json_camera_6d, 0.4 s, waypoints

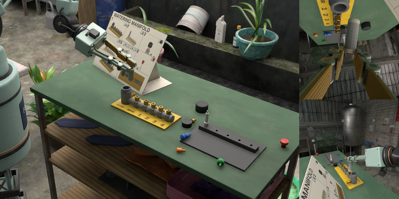R -91 -146 1750, 82 56 -16, 54 -64 55, 25. Base. Camera 976, 1 -86 -52
{"arm": {"position": [-0.091, -0.146, 1.750], "rotation": [-0.202, 0.535, 0.820, 0.543, -0.636, 0.548], "gripper": 0.025}, "base": [0.000, 0.000, 0.000]}

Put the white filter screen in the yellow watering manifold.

{"arm": {"position": [-0.111, -0.147, 1.758], "rotation": [-0.189, 0.751, 0.632, 0.492, -0.485, 0.723], "gripper": 0.000}, "base": [0.000, 0.000, 0.000]}
